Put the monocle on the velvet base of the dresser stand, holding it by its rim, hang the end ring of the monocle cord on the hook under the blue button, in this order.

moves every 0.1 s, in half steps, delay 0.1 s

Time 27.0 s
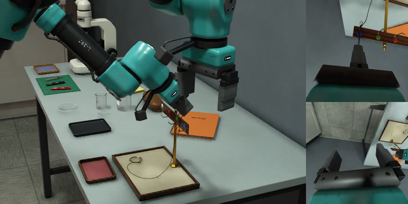C521 R530580459500600500434500575094 L527618535561575525461500592000

L492510512
L492508512
L495506509
L495506509
hold
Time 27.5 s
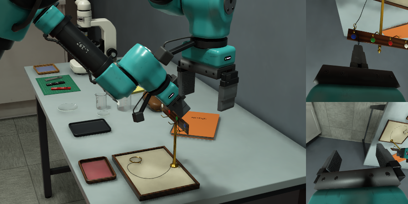C521 R530580459500600500434500575094 L526620537561575525461500592000

hold
L500500500
hold
hold
hold
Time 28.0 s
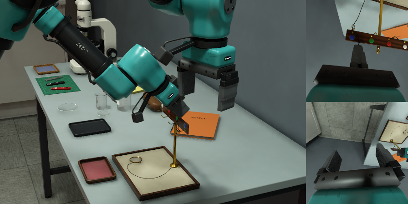C521 R530580459500600500434500575094 L525620538561575525461500592000

hold
hold
hold
hold
hold
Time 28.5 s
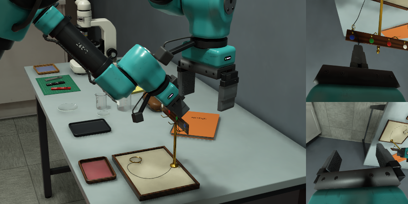C521 R530580459500600500434500575094 L525620538561575525461500592000

hold
hold
hold
hold
hold
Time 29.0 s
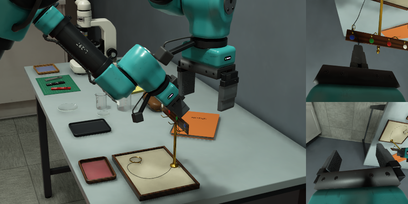C521 R530580459500600500434500575094 L525620538561575525461500592000

hold
hold
hold
hold
hold
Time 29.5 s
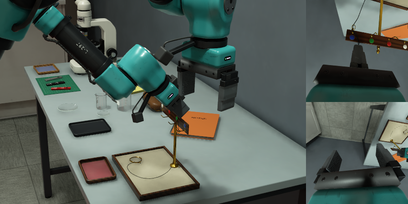C521 R530580459500600500434500575094 L525620538561575525461500592000

hold
hold
hold
hold
hold
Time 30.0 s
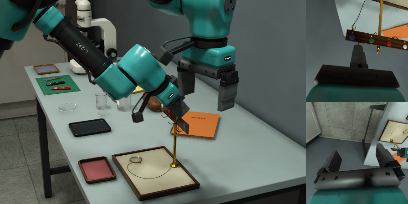C521 R530580459500600500434500575094 L525620538561575525461500592000

hold
hold
hold
hold
hold
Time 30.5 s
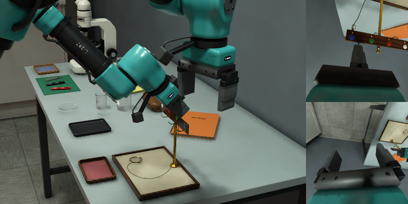C521 R530580459500600500434500575094 L525620538561575525461500592000

hold
hold
hold
hold
hold
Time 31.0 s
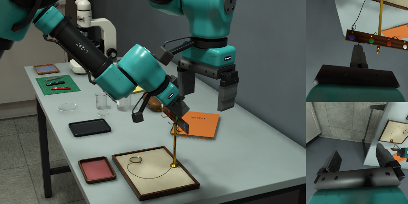C521 R530580459500600500434500575094 L525620538561575525461500592000

hold
hold
hold
hold
hold
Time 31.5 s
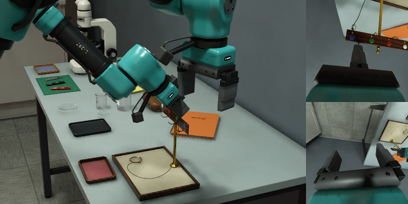C521 R530580459500600500434500575094 L525620538561575525461500592000

hold
L500500500500500500536
hold
hold
hold
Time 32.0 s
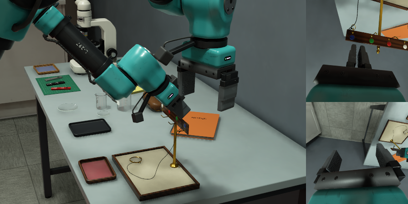C521 R530580459500600500434500575094 L525620538561575525461500592018

hold
hold
hold
L492492497
L482480492
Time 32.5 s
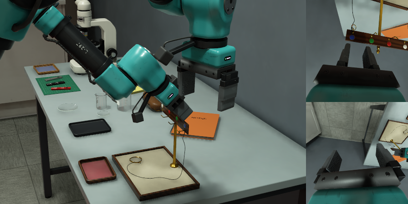C521 R530580459500600500434500575094 L525620538561575525461500592036

L466470486
L450468480
L444472476
L447482477
L453488481
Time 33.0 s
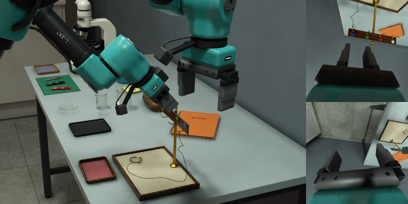C521 R530580459500600500434500575094 L514613533561575526461500592036

L463492485
L479496491
L492498497
hold
hold
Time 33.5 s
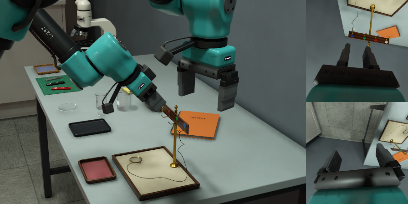C521 R530580459500600500434500575094 L507611530561575525461500592036

hold
hold
hold
hold
hold
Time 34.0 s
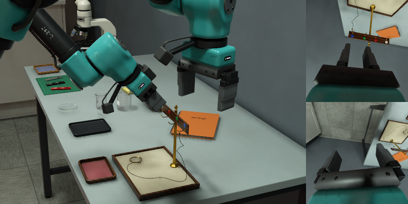C521 R530580459500600500434500575094 L507611530561575525461500592036

hold
hold
hold
hold
hold
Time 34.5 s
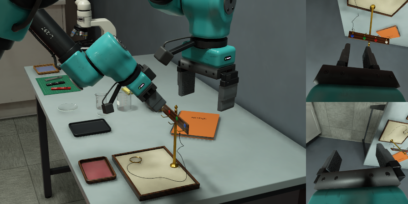C521 R530580459500600500434500575094 L507611530561575525461500592036

hold
hold
hold
hold
hold
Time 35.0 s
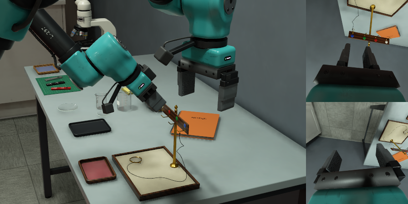C521 R530580459500600500434500575094 L507611530561575525461500592036

hold
hold
hold
hold
hold
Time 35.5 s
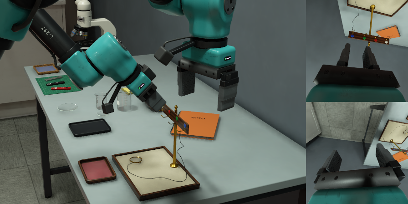C521 R530580459500600500434500575094 L507611530561575525461500592036

hold
hold
hold
hold
hold
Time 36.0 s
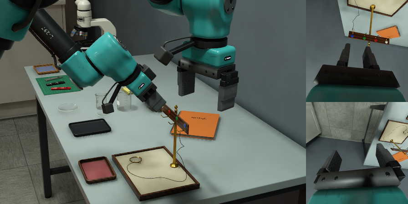C521 R530580459500600500434500575094 L507611530561575525461500592036

hold
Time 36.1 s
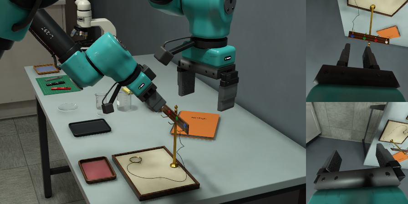C521 R530580459500600500434500575094 L507611530561575525461500592036

hold
hold
hold
hold
hold
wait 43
done
